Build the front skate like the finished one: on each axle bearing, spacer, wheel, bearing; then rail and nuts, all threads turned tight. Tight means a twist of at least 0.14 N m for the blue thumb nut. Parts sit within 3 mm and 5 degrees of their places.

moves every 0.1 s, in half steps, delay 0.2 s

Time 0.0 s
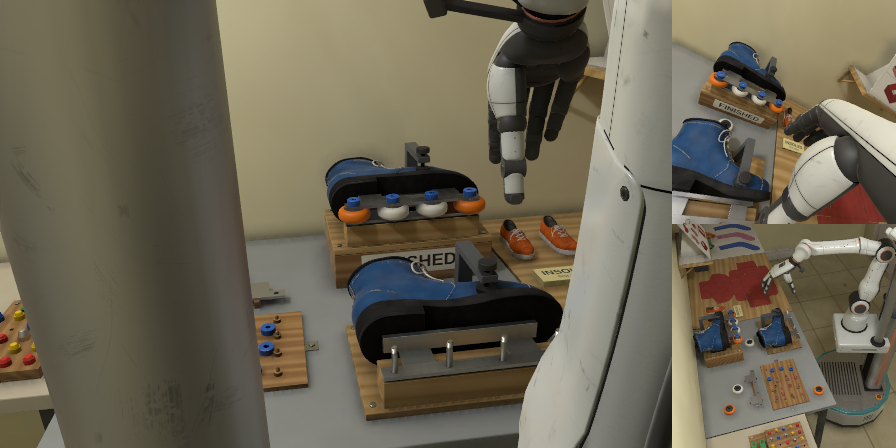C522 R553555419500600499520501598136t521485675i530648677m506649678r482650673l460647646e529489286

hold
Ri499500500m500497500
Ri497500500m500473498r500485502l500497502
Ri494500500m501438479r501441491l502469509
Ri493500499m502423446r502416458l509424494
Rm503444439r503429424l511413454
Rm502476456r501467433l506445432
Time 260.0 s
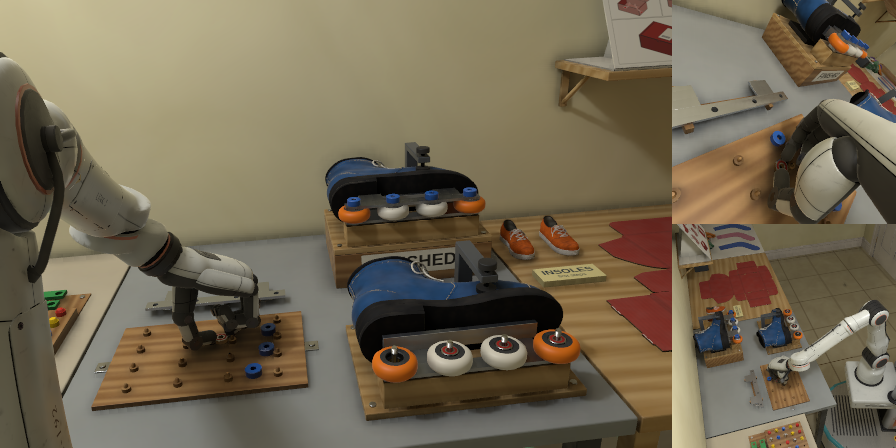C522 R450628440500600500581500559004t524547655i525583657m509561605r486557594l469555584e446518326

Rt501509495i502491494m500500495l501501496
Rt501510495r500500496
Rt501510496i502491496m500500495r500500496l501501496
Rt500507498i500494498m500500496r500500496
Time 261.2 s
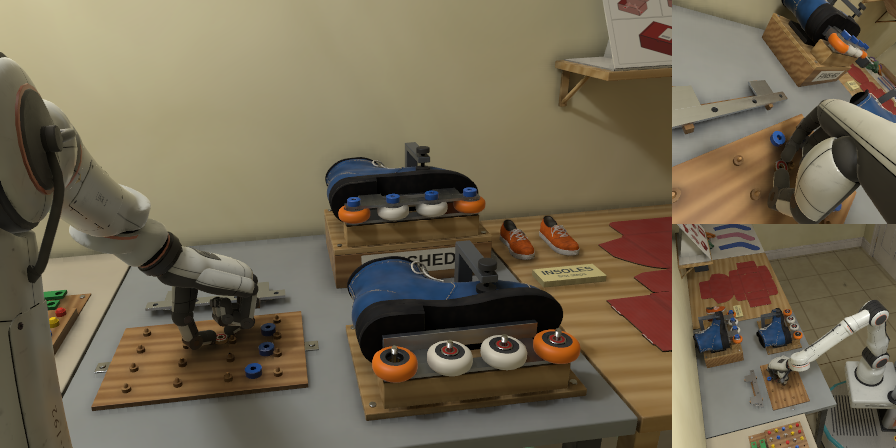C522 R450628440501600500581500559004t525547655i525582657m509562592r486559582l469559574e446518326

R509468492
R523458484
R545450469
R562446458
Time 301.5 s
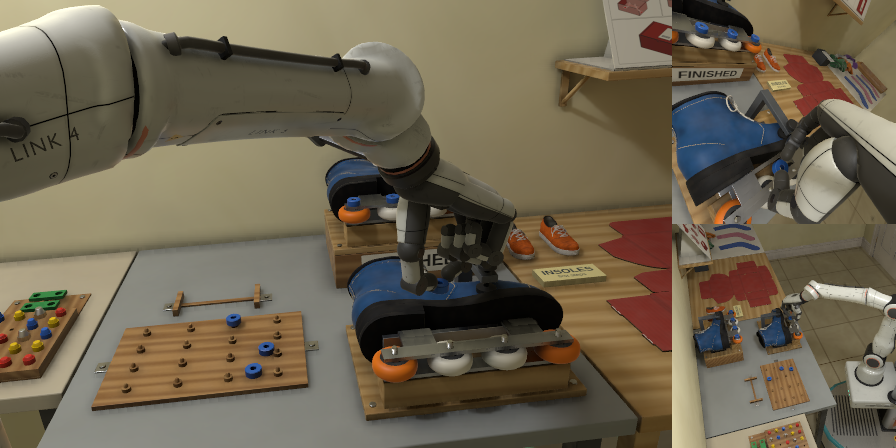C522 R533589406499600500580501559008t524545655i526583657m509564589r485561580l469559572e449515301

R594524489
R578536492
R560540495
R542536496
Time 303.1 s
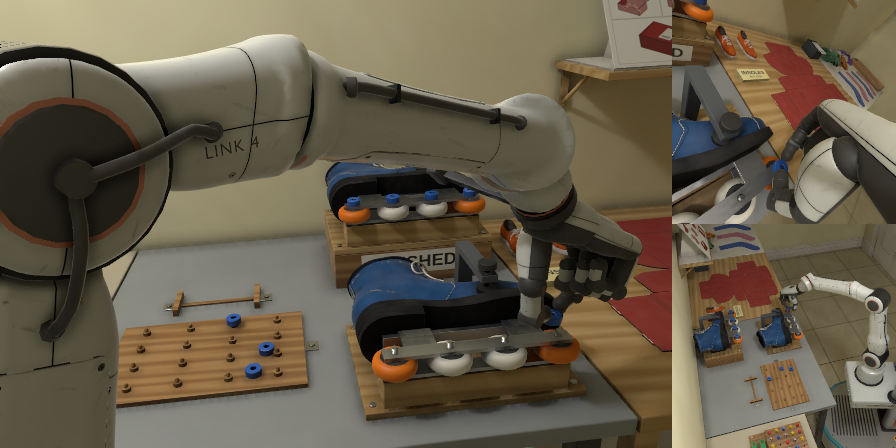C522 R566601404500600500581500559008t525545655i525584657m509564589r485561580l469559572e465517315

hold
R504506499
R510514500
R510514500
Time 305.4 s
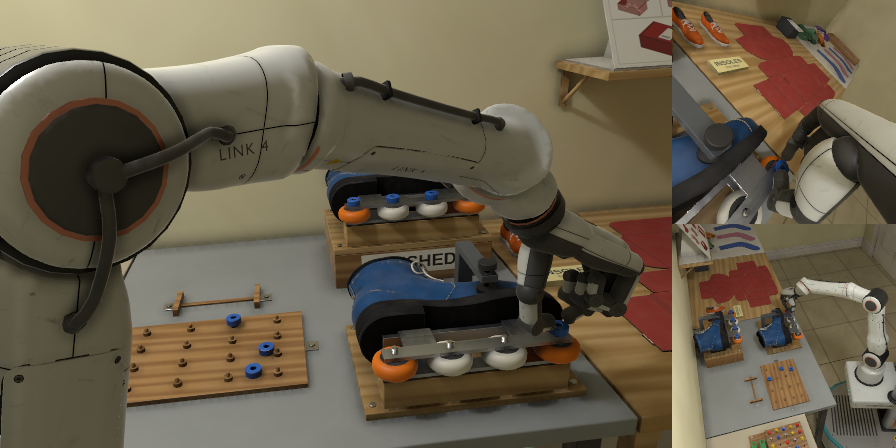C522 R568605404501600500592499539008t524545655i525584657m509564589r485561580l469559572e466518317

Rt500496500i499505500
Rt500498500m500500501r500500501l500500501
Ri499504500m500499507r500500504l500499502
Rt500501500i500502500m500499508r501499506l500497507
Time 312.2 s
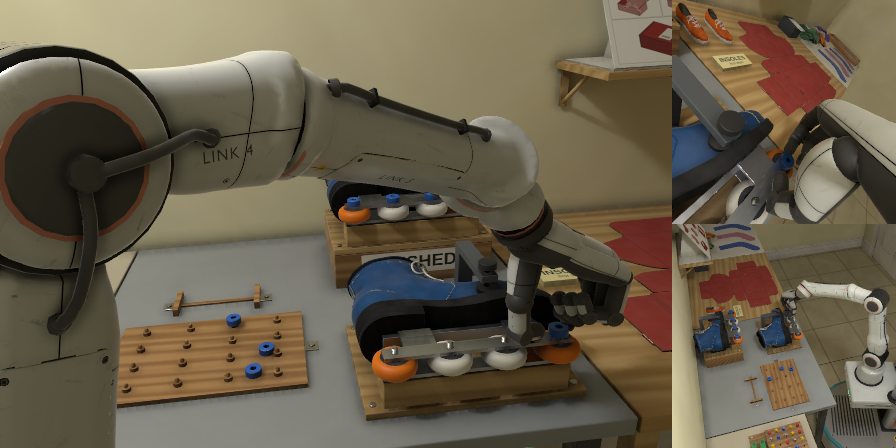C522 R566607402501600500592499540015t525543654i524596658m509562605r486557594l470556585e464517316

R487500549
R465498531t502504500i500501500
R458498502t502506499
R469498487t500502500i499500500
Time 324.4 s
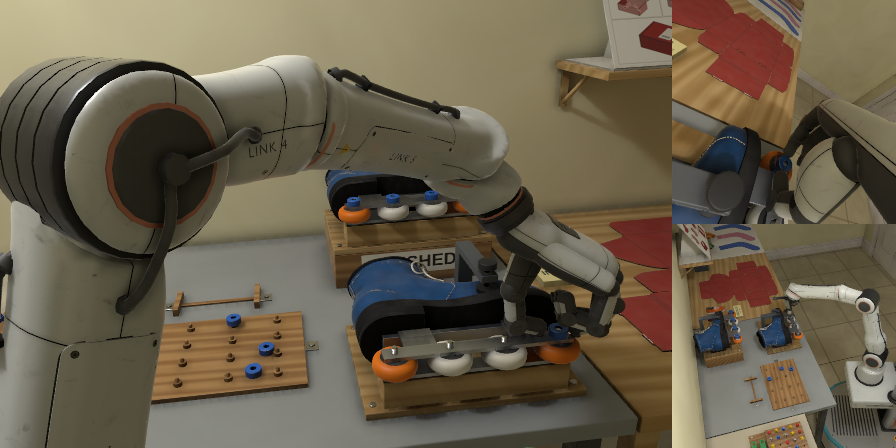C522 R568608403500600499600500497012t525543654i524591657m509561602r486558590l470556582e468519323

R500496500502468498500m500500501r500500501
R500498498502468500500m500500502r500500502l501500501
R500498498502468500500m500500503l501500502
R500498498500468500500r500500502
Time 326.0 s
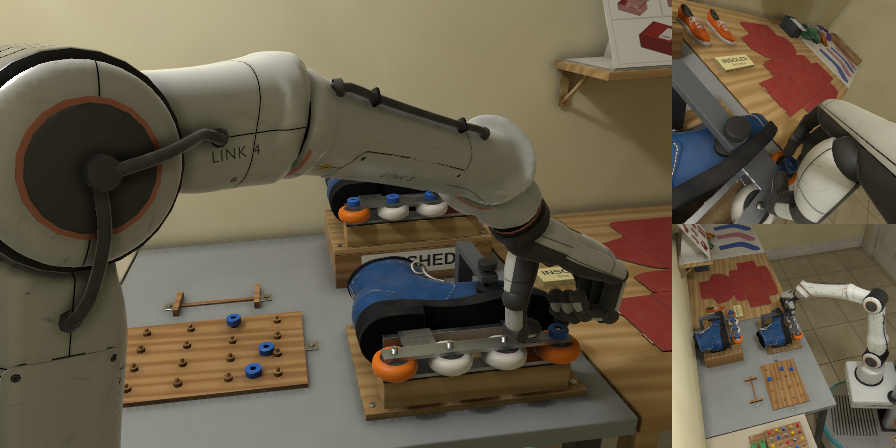C522 R565607405501600500592499540014t525543654i524595658m509561605r486558593l470556584e465517317

R522500522
R495498540
R472498527t501502500i500500501
R460500503t503504499i500501500
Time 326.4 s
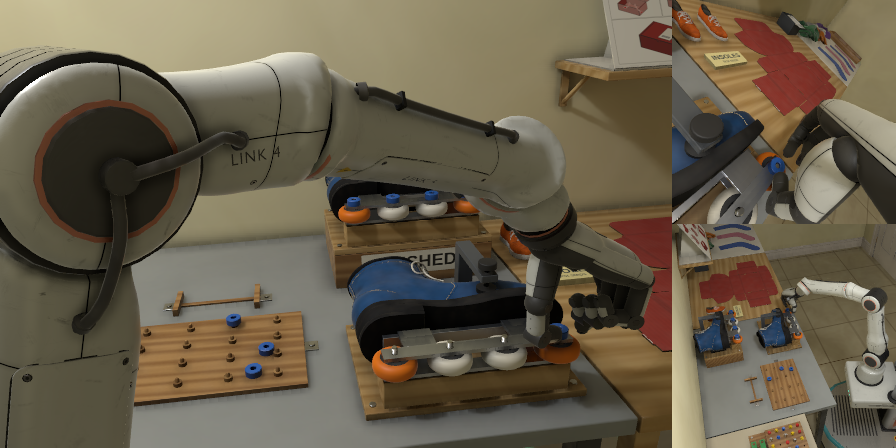C522 R570607404500600500592501540016t522539655i525591656m509561605r486558593l470556584e468518319

R477500472t501502500
R501498459
R527500469t500500501i500495498
R537502493t500499500i500493498
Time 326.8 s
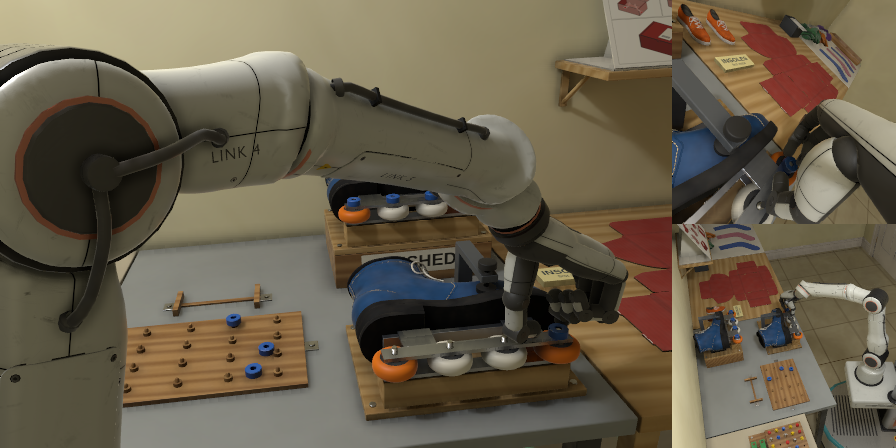C522 R565607404501600500592499540015t524542654i524595658m509561605r486558593l470556584e465517317

R523500524
R497498539i500499500
R472498525t502503499
R460498503i500501501
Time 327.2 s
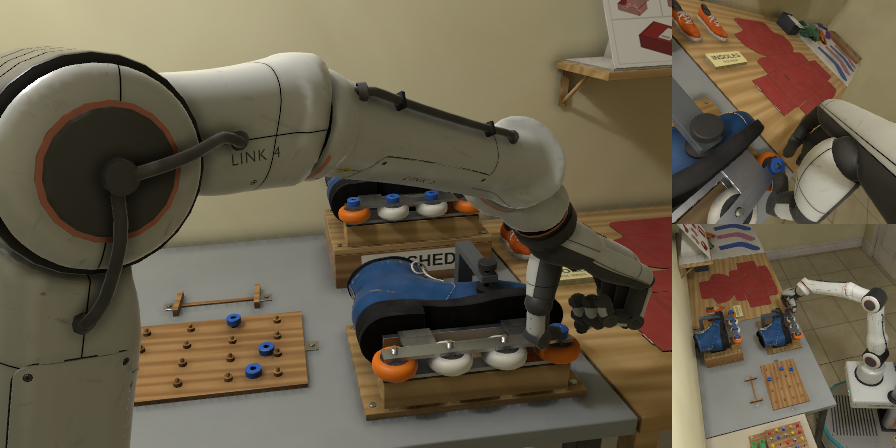C522 R570608404500600500592501540016t522538655i525590656m509561605r486558593l470556584e468518319

R470498483
R491498481
R510502486498488502500i500496498
R521504490498474502500i500497498
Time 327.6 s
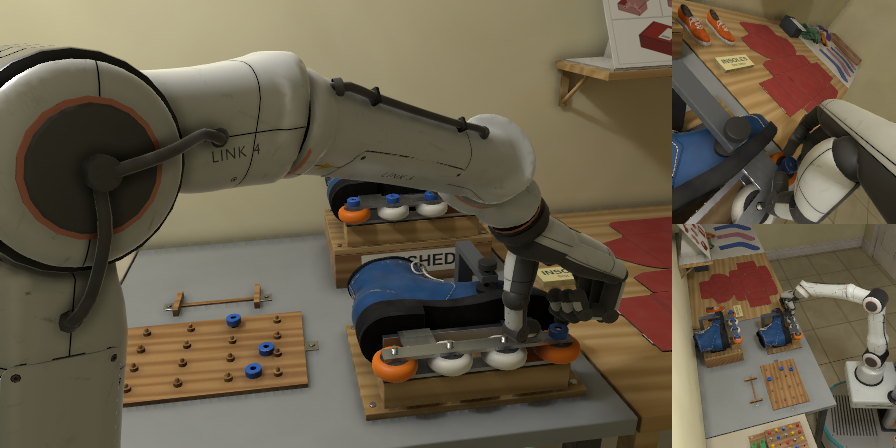C522 R565607405501600500592499539014t525542654i524594658m509561605r486558593l470556584e465517317

R519502494500478500500t500503501
Rt500503500
hold
Rt500502500
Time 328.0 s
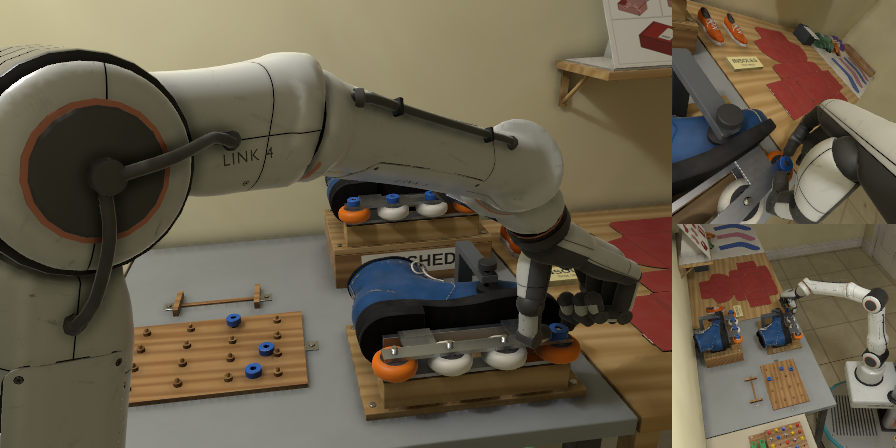C522 R568608404500600499586500552012t525544655i525593656m509561605r486558593l470556584e467518317

R500498498
Rt500502500
Rt500501499i500496499
Rt500508496i501490496m500500496r500500497l500500497
Rt501515493i503484493m500500495r500500496l501500496
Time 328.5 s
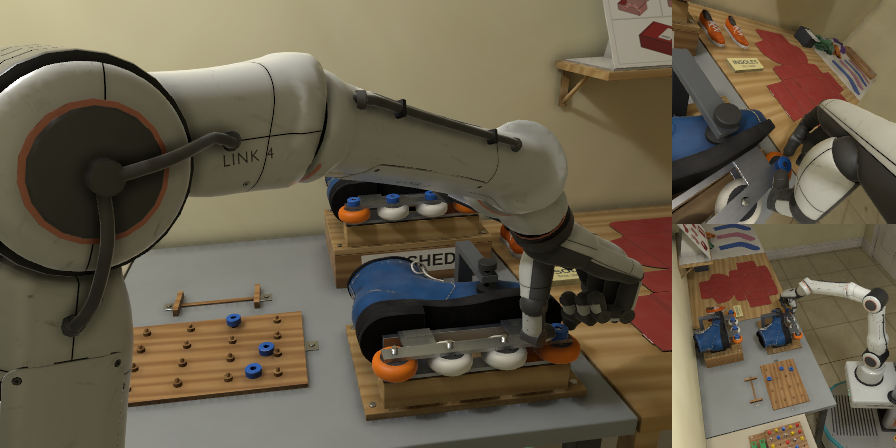C522 R568608403500600499586500552010t525546655i525593656m509561605r486558593l470556584e467518317

Rt502517491i503484492r500500496l501501496
Rt502518492i503484493m500500495r500500496l501501496
Rr500500496
Ri503483493m500500496r500501496l501501497
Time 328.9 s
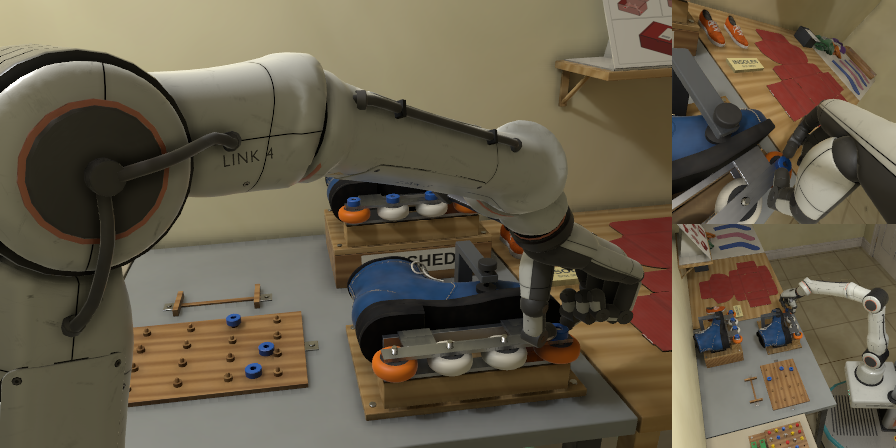C522 R568608403500600499586500551005t525548654i525588655m509561600r486558589l470556580e467518317

Ri503484492m500500496r500501496l500501497
Rt501513494i502488495m500500496r500501496l500501497
Rt501509496i501492497m500500496r500501496l500501497
Rt501507496i501494497m500501496r499501496l500501497
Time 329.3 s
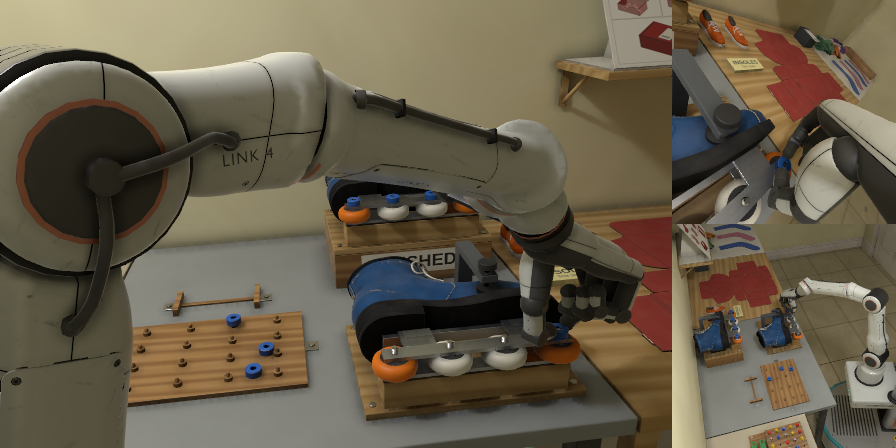C522 R568608403500600499586500552005t525548654i525587655m509561594r486558584l470558576e467518317

R498500500500510500500t501508496i501493497l500501497
R498500498500524500500t501509496m500502498r499502498l500501498
R498500498500532500500t501512495i501490496
R498500498500534500500t502514494i502488495r500502499
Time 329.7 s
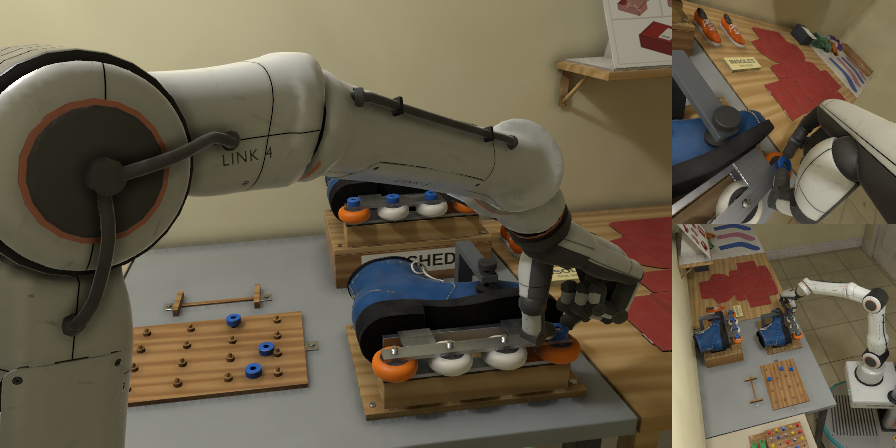C522 R568608403500600500588500547006t524548654i525588655m509562590r486559580l469559572e467518317

R498500498500534500500t503516493i502486494
R498500498500534500500t505517492i503484493
R498500498498534500500t505519491i503482492
R498500498498534500500t506520490
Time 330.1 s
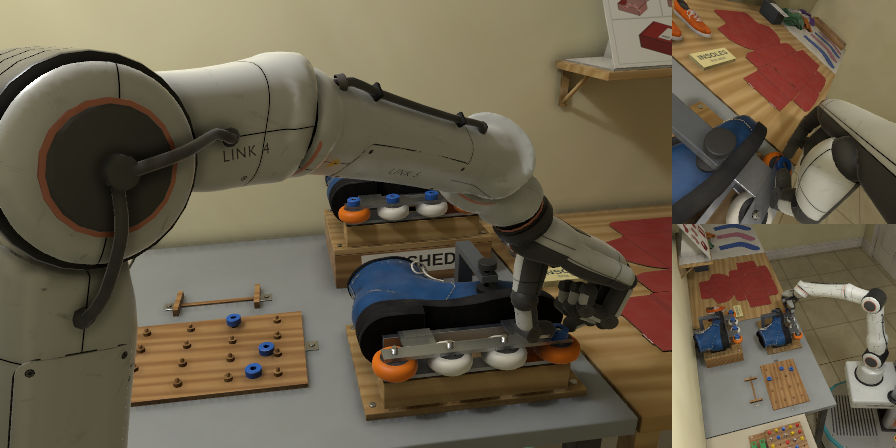C522 R568607403500600500597500523006t522548654i525588655m509564589r486561579l469560572e466518319

R496502499500532500500
R496502499500532500500
R496502499498526502500
R496502499498518502500
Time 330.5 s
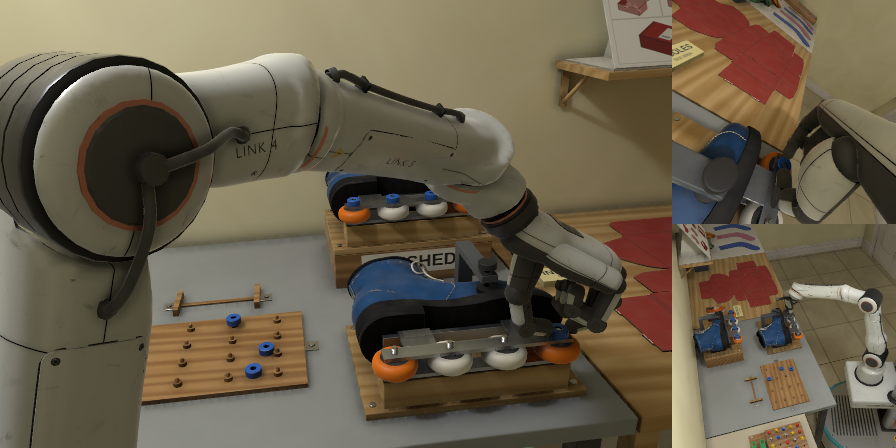C522 R568607403501600501600499499006t521549654i525587656m509564589r486561579l469560572e468519322

R495502497498514502500
R495502497498512500500
R496502499500512500500
R496502499500512502500
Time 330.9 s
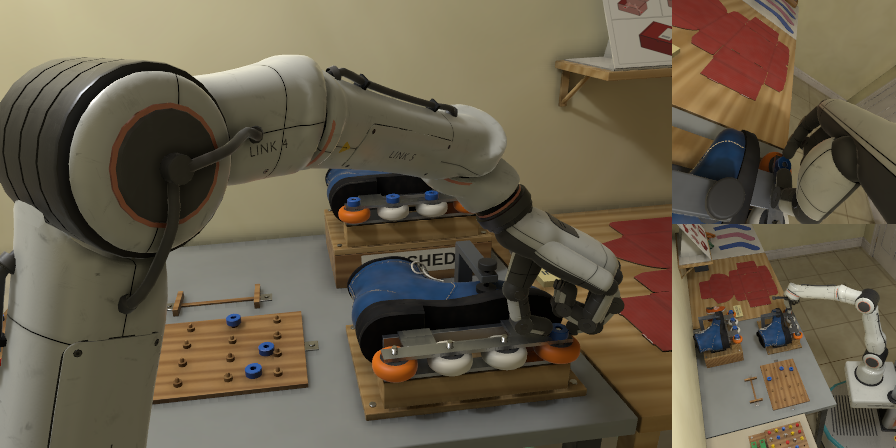C522 R568607403501600500599499485005t521549654i525587656m509564589r486561579l469560572e469520325

R498498498500498500500
Rt509520490
hold
hold
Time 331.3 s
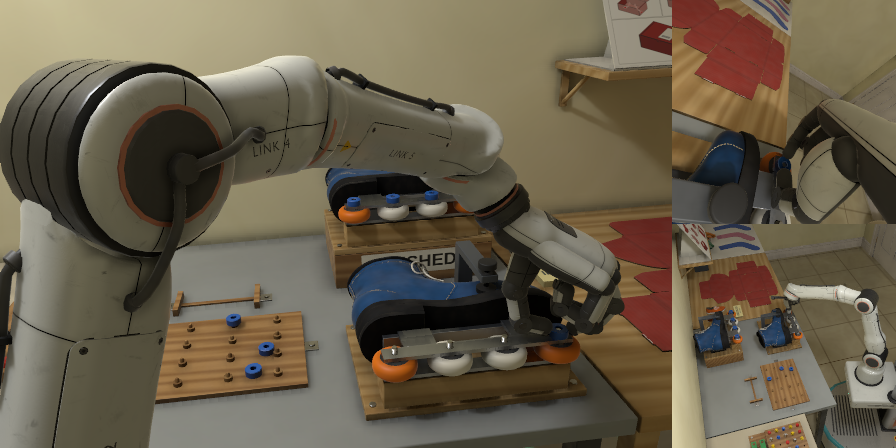C522 R568607403501600500599499483005t521549654i525587656m509564589r486561579l469560572e470520326

hold
Rt506514494i502487494
Rt502504498i501496498
Rt500499500i500501500
Rt500498500
Rt500497500i500502500
R500500498t500497500i499502500
Rt500496500i499504500
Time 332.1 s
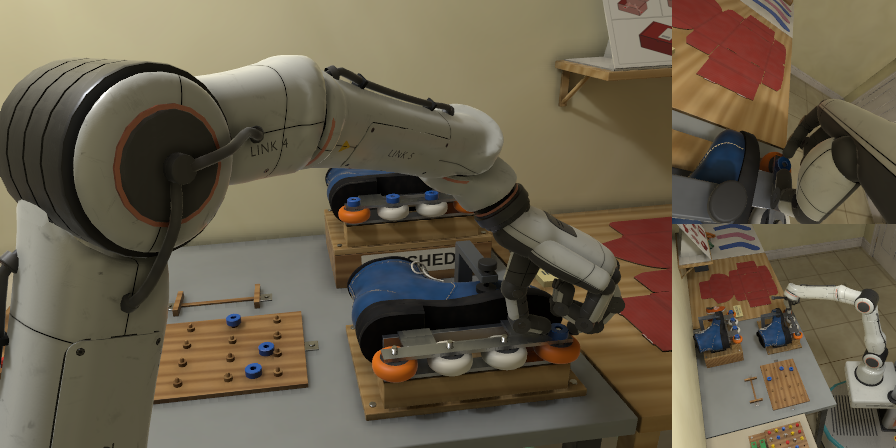C522 R568607403501600500599499484008t521547654i525589656m509564589r486561579l469560572e470520326

Ri499504500
Rt501497500i500502500m500499502r500499502l500499502
Rt502498500m500499508
R500494498t502498500i500499500m500499508r500497509l500499506
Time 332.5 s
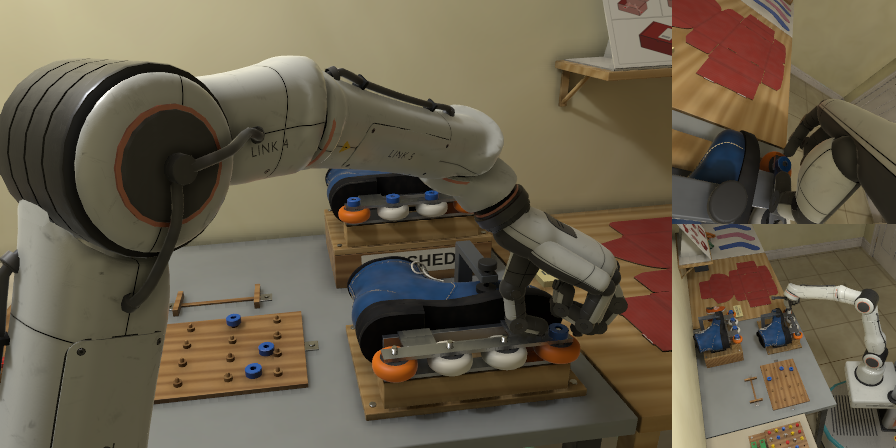C522 R568607403501600500599499483014t521543654i524593656m509564589r486561579l469559572e470520326

R500484498m500500509r500498506l501497509
R494470501t501497500i500502500m500500508r500496506
R477458506500496500500m500499507r500499506l501500504
R453450511500492500500r500500506l501500502
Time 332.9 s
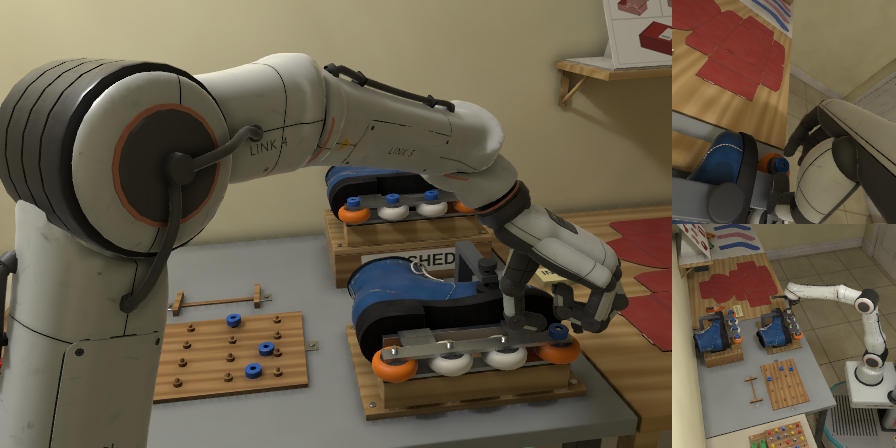C522 R568605403501600500599499483015t523541654i524593656m509562599r486558587l469557580e470520326

R430450517500486500500m500500502l501500502
R416454521500482500500
R409456525498480502500r500500501l500499502
R405458525498480502500
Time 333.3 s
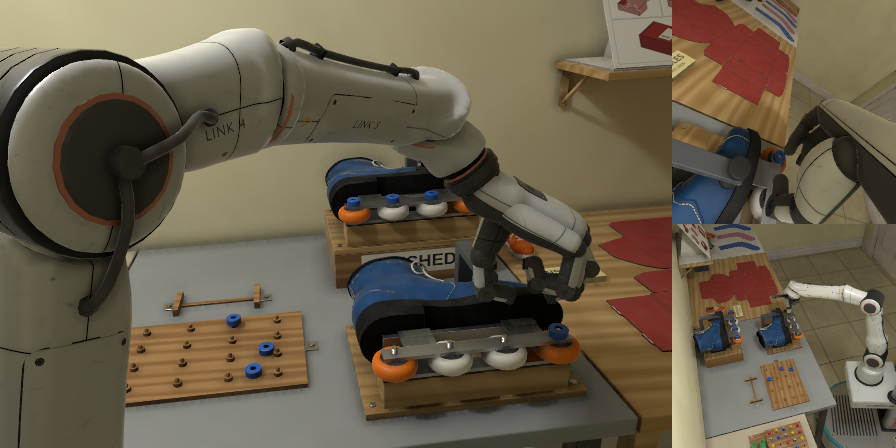C522 R556595406502600500600498491018t524539654i524595656m509562605r486557593l470556583e464518322

R405466527500480502500
R401476528500478502500l501500500
R399486526501478504500
R399494526501480504500
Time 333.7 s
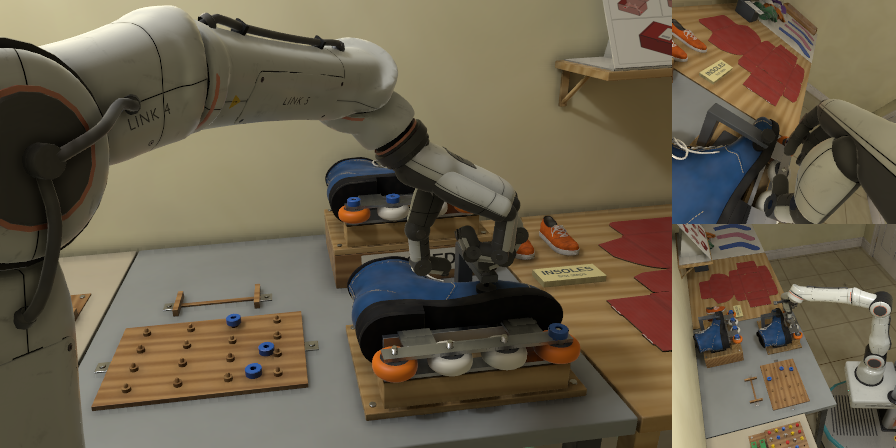C522 R536587412502600500600498506018t524539654i524595656m509562605r486557594l469555585e457516314

R401498526501480504500
R399502528500478502500
R399508528500478502500
R403520526499480504500
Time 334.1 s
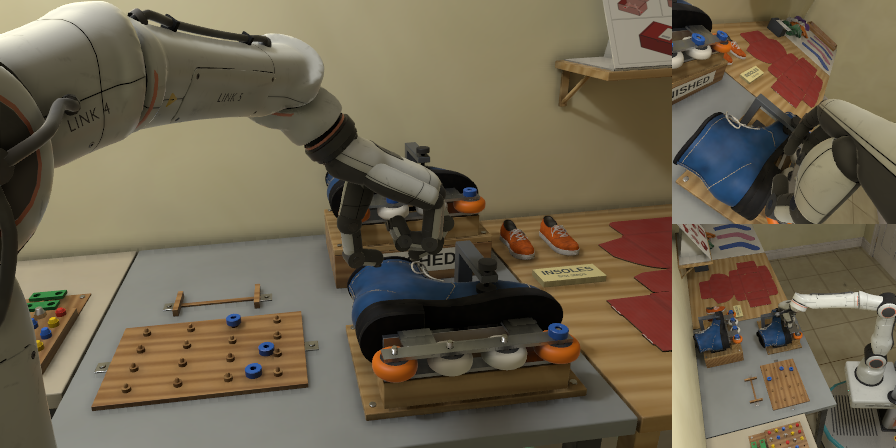C522 R515586418502600500598498521018t524539654i524595656m509562605r486557594l470555585e452515308

R409538525499480504500
R417556523501478504500
R427570521501478504500
R430576519501480504500
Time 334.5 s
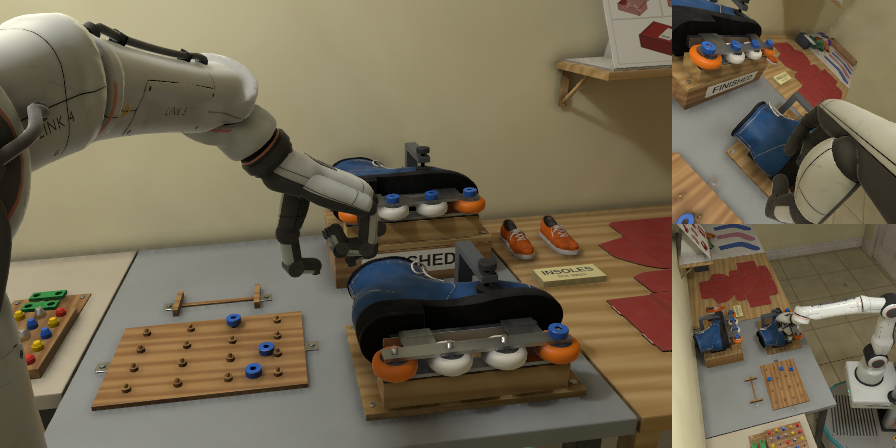C522 R494592424502600499593499536018t524539654i524595656m509562605r486557594l470555585e451515306

R432578518501480504500
R434576516502480502500
R442570515502482502500
R450562513501484504500
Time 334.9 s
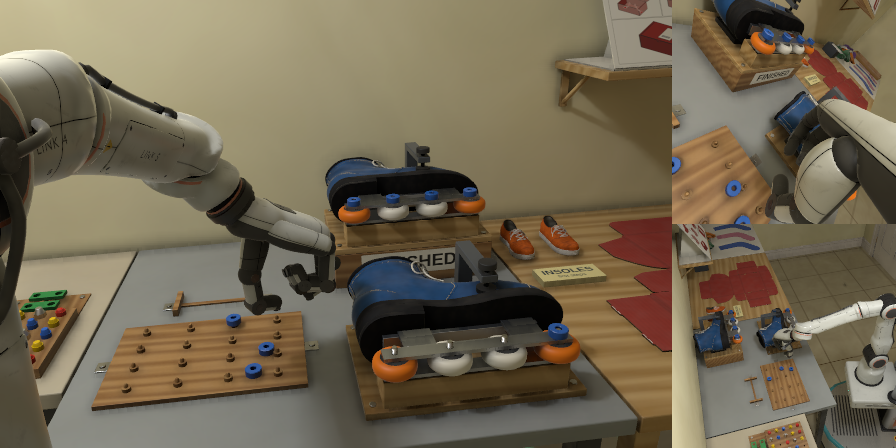C522 R477610428501600499586499552018t524539654i524595656m509562605r486557594l470555585e451515309

R465552510501490504500
R479542506
R490524502
hold
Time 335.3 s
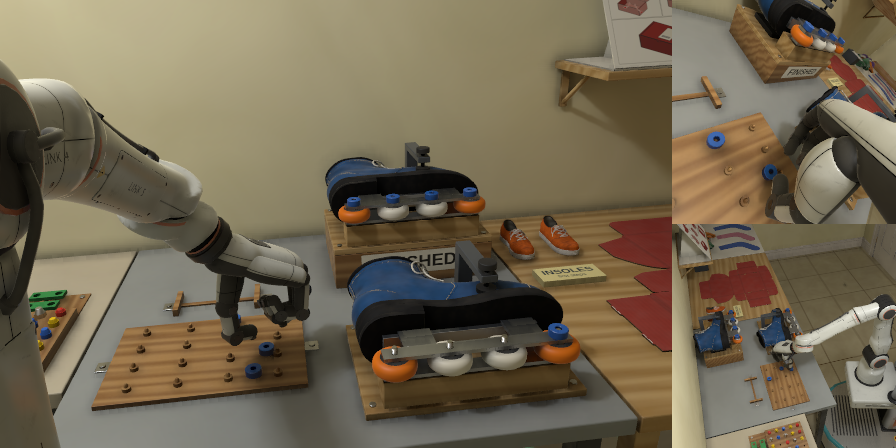C522 R470621431500600499581500558018t524539654i524595656m509562605r486557594l470555585e450516312

R502500498
hold
hold
hold
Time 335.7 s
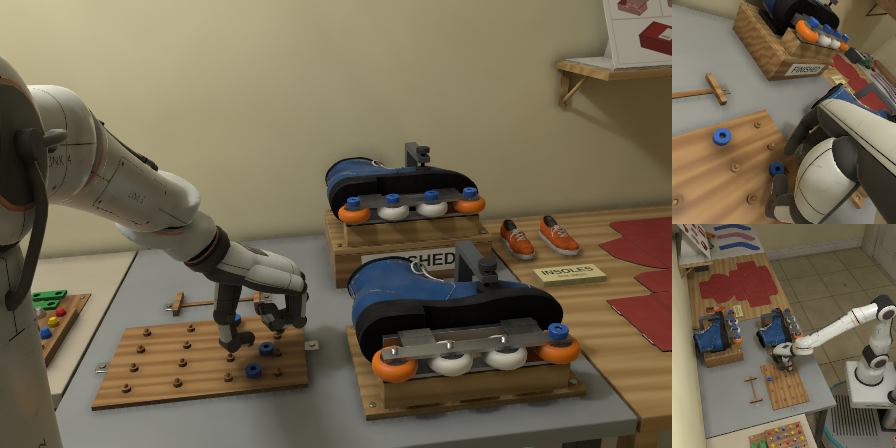C522 R469623431500600500581500558018t524539654i524595656m509562605r486557594l470555585e450516314

hold
R502500498
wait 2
R502500500
R502508500
R502516500
R500518500
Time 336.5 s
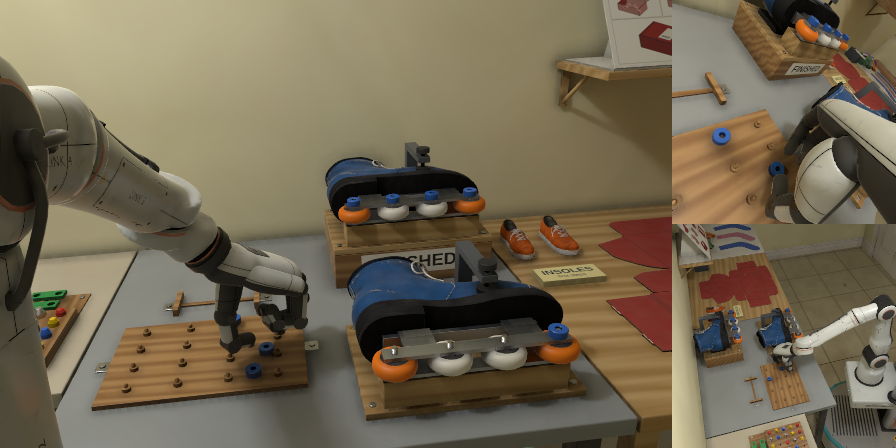C522 R469624431500600500581501558018t524539654i524595656m509562605r486557594l470555585e450516314

R502514500
hold
hold
hold
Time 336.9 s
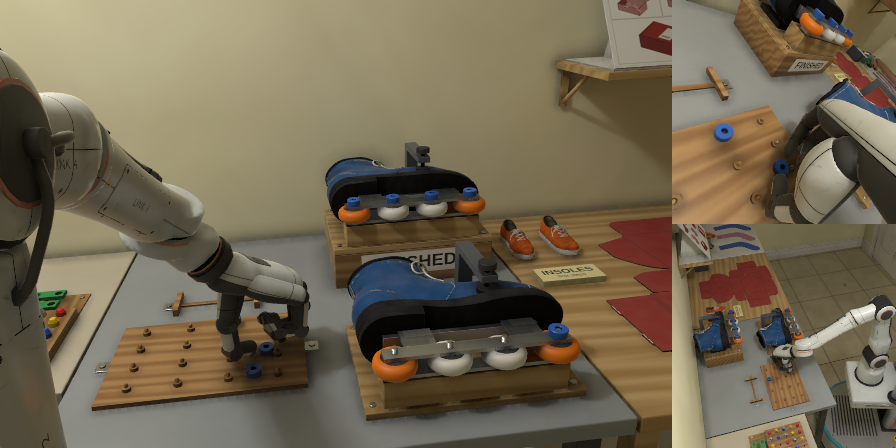C522 R469627431500600499581501558018t524539654i524595656m509562605r486557594l470555585e450516316

Rt500505500i500496500
hold
Ri500496501
Ri500496500
Ri500495500
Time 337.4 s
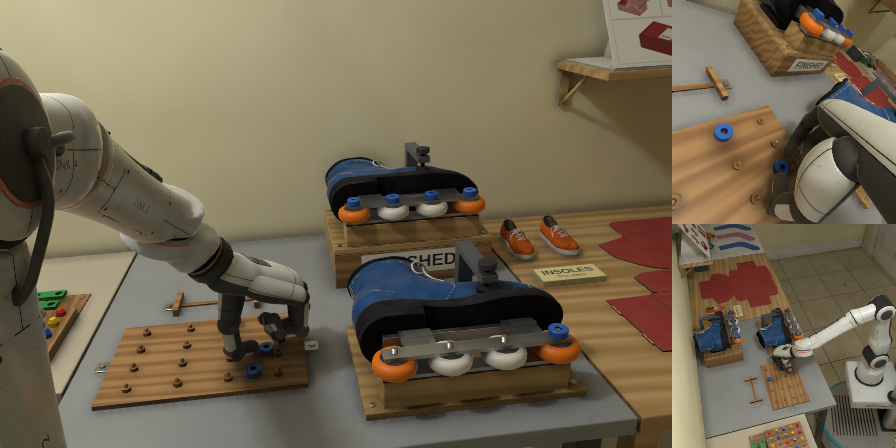C522 R469627431500600500581501558013t524542654i524592656m509562605r486557594l470555585e450516316

Rt501501501i501495500
Rt500502500i500495500
R500500498t500503500i500495500
Rt500504500i501495500
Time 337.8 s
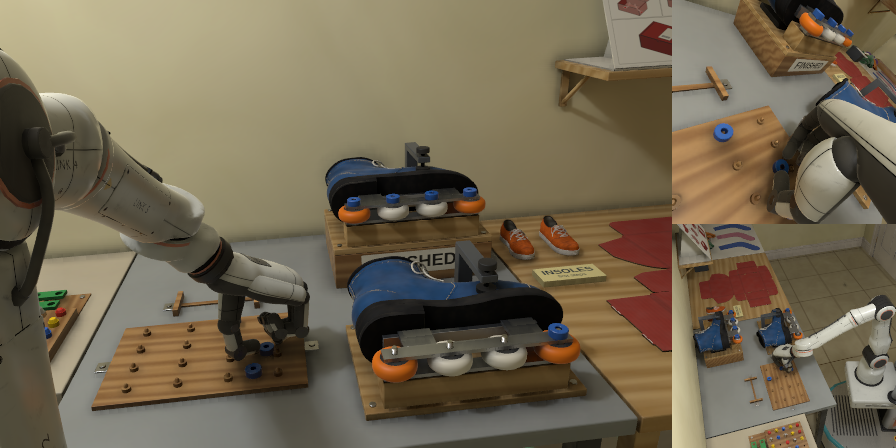C522 R469627431500600500581501558009t524544654i525587657m509562605r486557594l470555585e450516316

Rt500500501i500498500
Rt501503499i501497498m500500499r500500499l500500499
Rt501507496i501493496m500500496r500500496l500500496
Rt502510495i502491495m500499495l501500496
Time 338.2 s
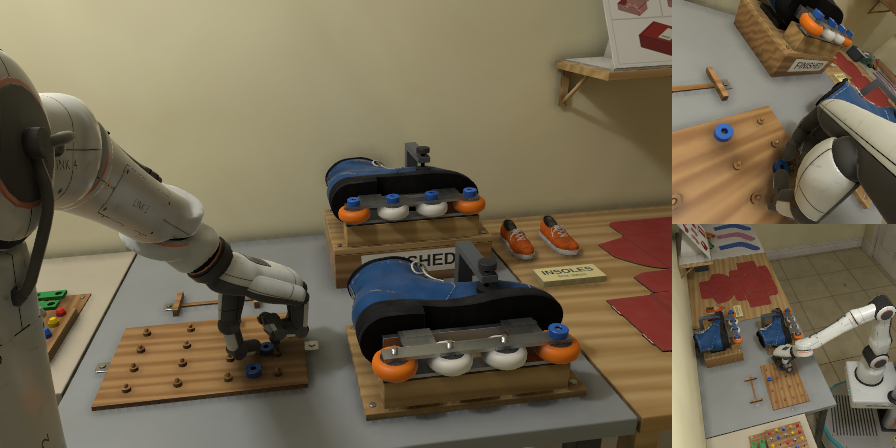C522 R469627431500600500581500558006t524545655i525584658m509562605r486557594l470555585e450516316

Rt501510495m500500495r500500496l501501496
Rt501511495i502489495m500500495r500500496l501501496
Rm500500496r500500496
Rm500500496r500501496l501501497
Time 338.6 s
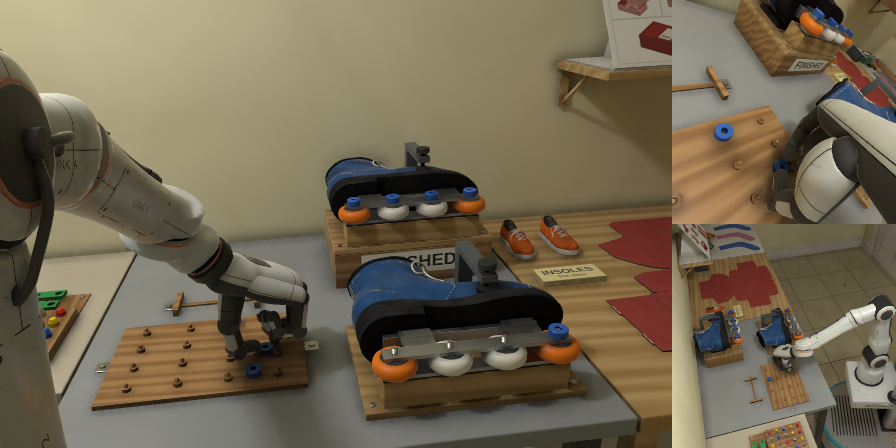C522 R469627431500600500581501558006t524545655i526584657m509561600r486557590l470556581e450516316

Rm500500496r500501496l500501497
hold
R500498500m500500496r499501496l500501497
R498496500
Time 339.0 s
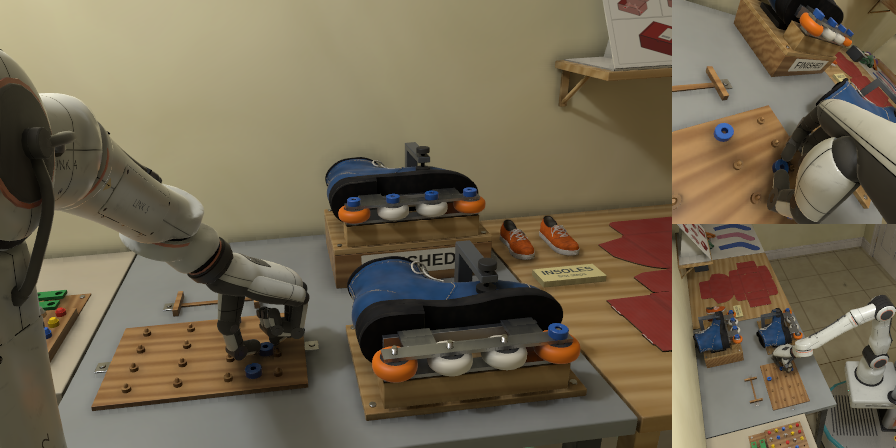C522 R469627431500600500581500558006t524545655i526584657m509562595r486557585l470557576e450516316

R496490501m500501497r499501497l500501498
R496484501
R504476497m500502498r500502499l500501499
R515464493
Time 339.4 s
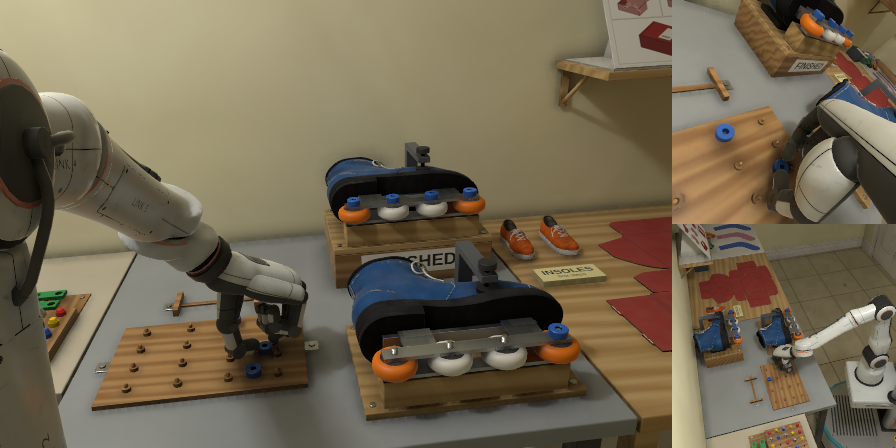C522 R468626431500600500581500558006t524545655i526584657m509562590r486558581l469559573e450516315

R534450486
R553442480r499502499
R568436473
R576432470
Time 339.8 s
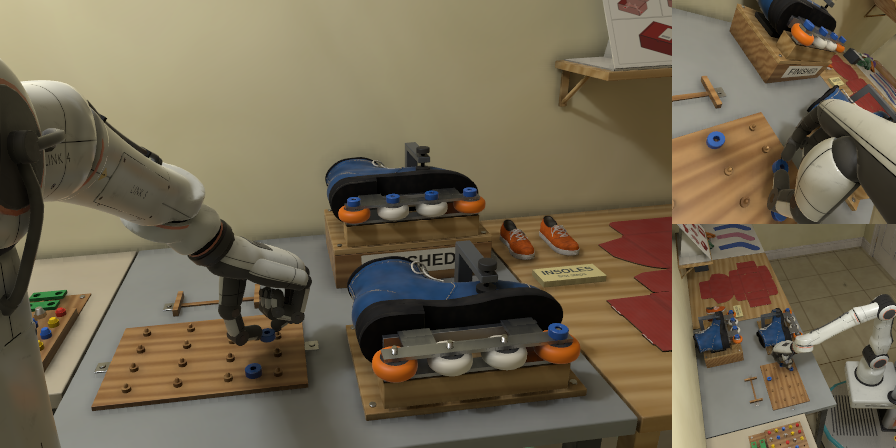C522 R472619430500600500581500558007t524545655i526584657m509564589r486560580l469559573e451516311

R576430470
R578432470500500498500
R580432469
R578432470500500498500
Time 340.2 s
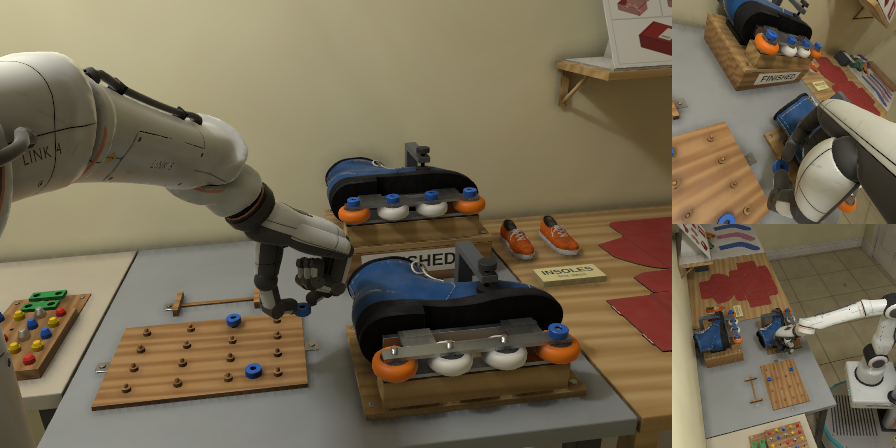C522 R487605424499600500581501558007t524545655i526584657m509564589r485561579l469559572e451515302

R578434470
R584440469
R589454466
R595472464
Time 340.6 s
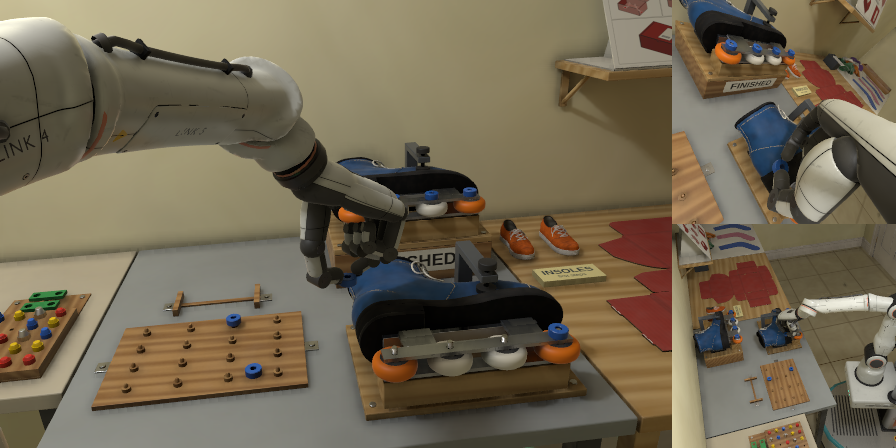C522 R504590418499600500581501559007t524545655i526584657m509564589r485561579l469559572e449515297

R599486462
R599498462
R595514463
R585538466
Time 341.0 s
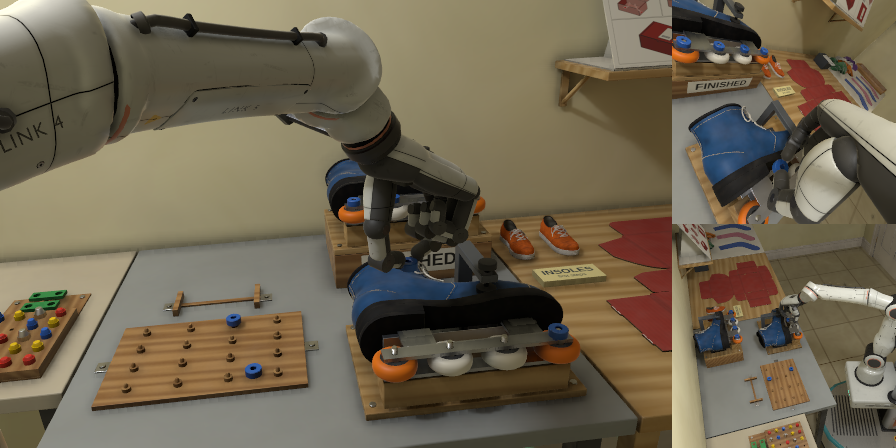C522 R524583411498600500581502559007t524545655i526584657m509564589r485561579l469559572e448515299

R570554473
R549562481
R532558488
R523546492501502496500
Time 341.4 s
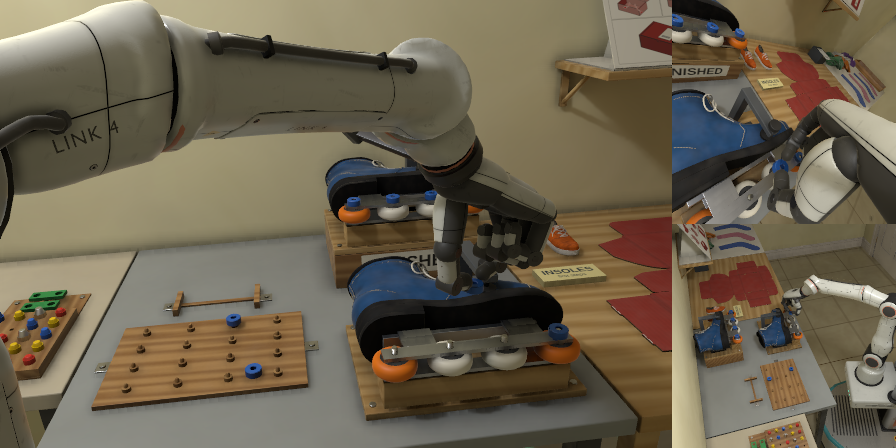C522 R542590404498600500581502559007t524545655i526584657m509564589r485561579l469559572e451515304

R513530496
R506512499
hold
hold
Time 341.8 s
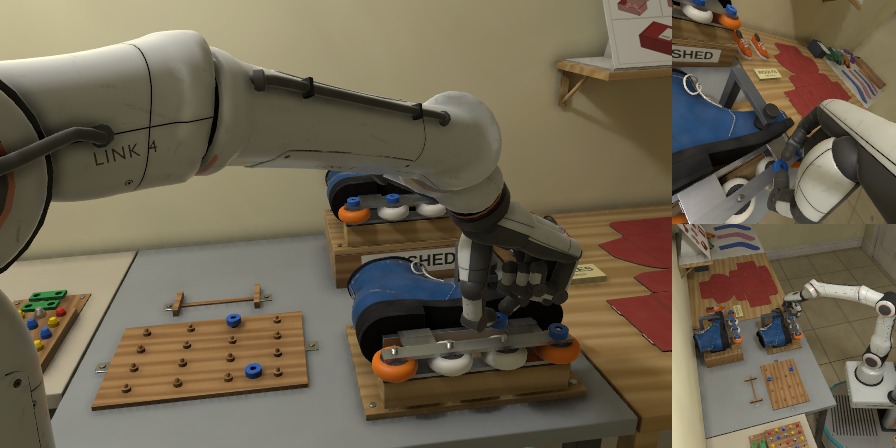C522 R548600402499600500581501558007t524545655i526584657m509564589r485561579l469559572e454515306

R498498498
hold
hold
R498498498
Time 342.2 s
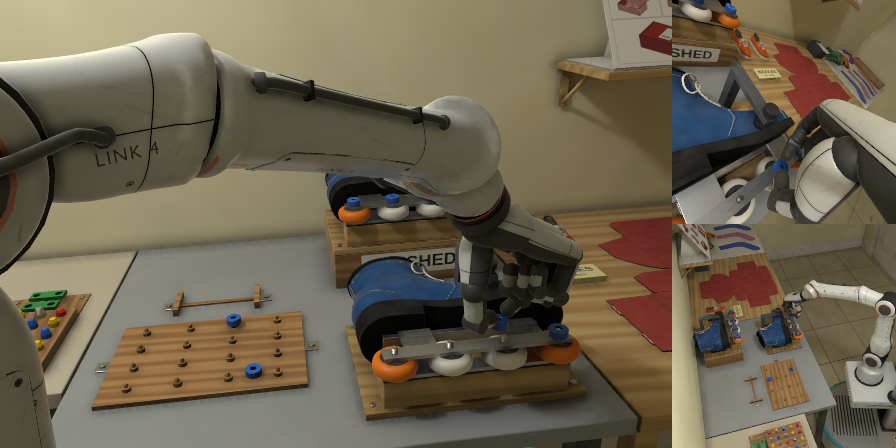C522 R548600402500600500581500558007t524545655i526584657m509564589r485561579l469559572e454515306

hold
hold
hold
R504506499
R510514500
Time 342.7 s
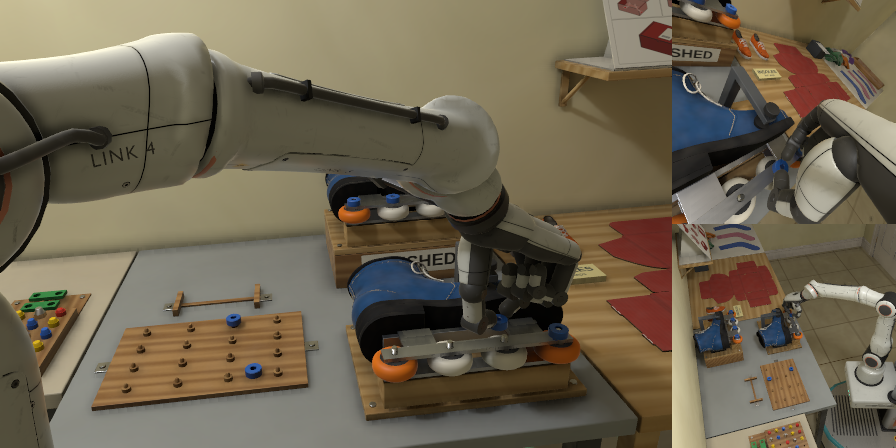C522 R548600402500600500581500558007t524545655i526584657m509564589r485561579l469559572e454515306

R510516500
R508510499
R506508497
R504508499
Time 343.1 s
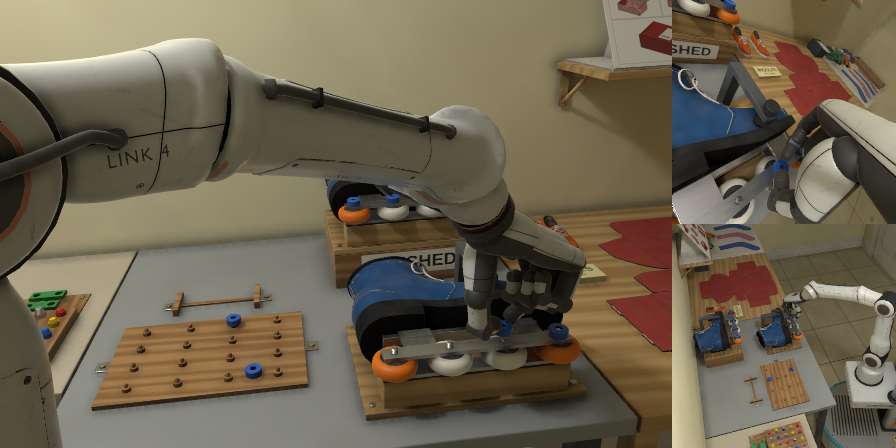C522 R550603402500600500581500558007t524545655i526584657m509564589r485561579l469559572e455515307

R500508500
hold
R498502498
hold
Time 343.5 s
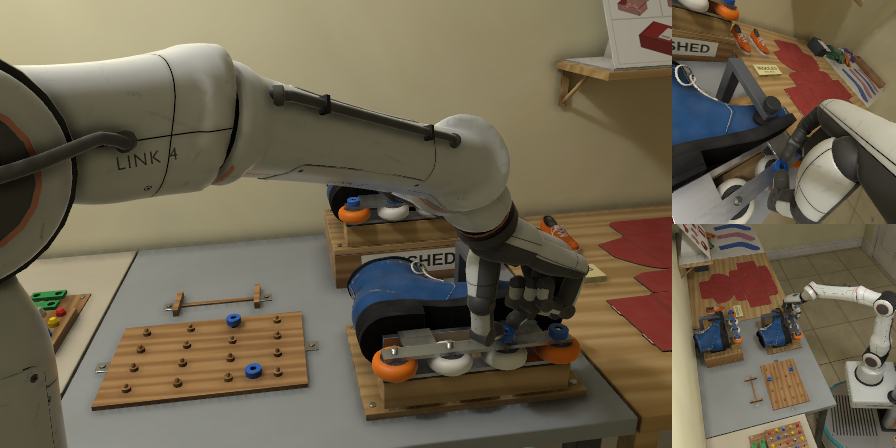C522 R551605402500600500581500558007t524545655i526584657m509564589r485561579l469559572e456515308

hold
R498502498500512500500t503517492i503484492m500500501
R498502498500524500500t503522490i503480489
R498502498500530502500i504480489
R498502498498528502500t502517492i503484492
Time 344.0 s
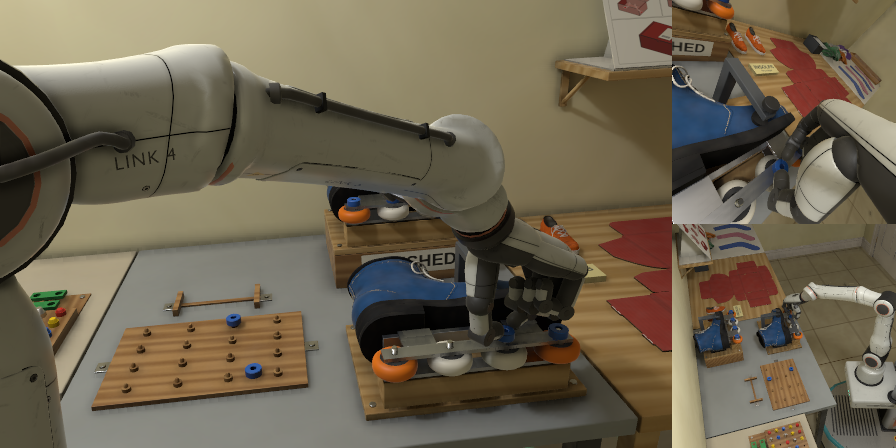C522 R551605402500600500585500553007t524546655i526584657m509564589r485561579l469559572e456515308

R498502498498518500500t501506498i501494498
Rt501499500i497500500
Rt500498500i499501500
Rt500497500i499502500
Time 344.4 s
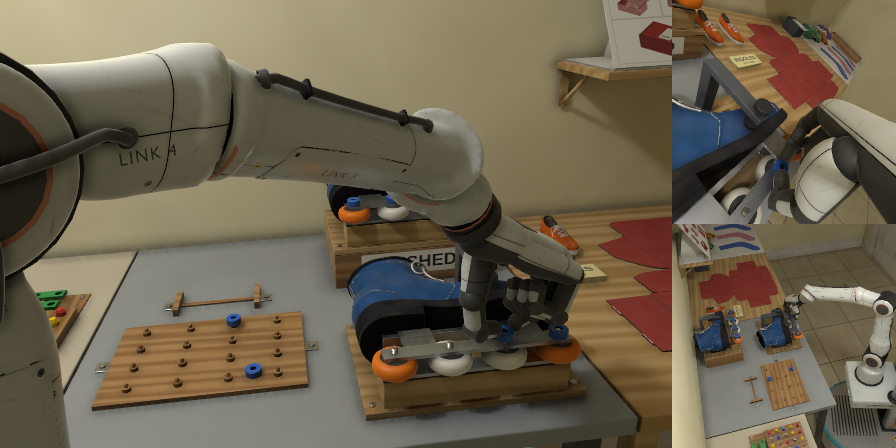C522 R551605402500600500592500539007t524546655i526584658m509564590r485561579l469559572e456515309

Rt500496500i499503500
Rt500495500i499507500m500499502r500499502l500499502
Rt500498499i499507499m500499507l500500504
Rt500500499i499504499m500499508r500497508l500498505
